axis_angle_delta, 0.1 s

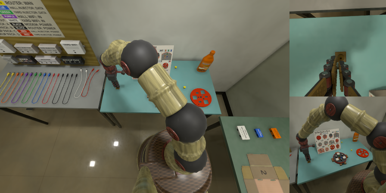R 567 369 58, 1 0 -100, 100 -10 1, 3. Base. Camera 41 192 859, 45 -4 -89, -8 -100 0

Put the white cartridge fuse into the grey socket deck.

position: -0.6 -2.4 3.0; gripper: 0.0
base: 0.0 0.0 0.0
